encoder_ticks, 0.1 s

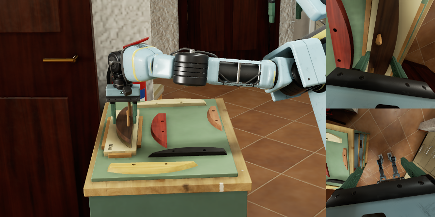R joints 149 4 -71 76 -66 115 -98, 431 22 333, 0 0 -100, 0 -100 0, 110. L joints -1 103 22 72 103 -82 142, 438 673 58, 1 1 -100, 43 90 2, 57. Torso joints 346. Base. Camera -1172 1282 737, 85 -40 -35, -44 -90 -3
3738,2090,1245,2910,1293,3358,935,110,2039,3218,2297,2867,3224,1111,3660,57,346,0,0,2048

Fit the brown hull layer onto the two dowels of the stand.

3738,2090,1245,2911,1293,3358,935,110,2024,3216,2295,2869,3226,1130,3661,47,346,0,0,2048
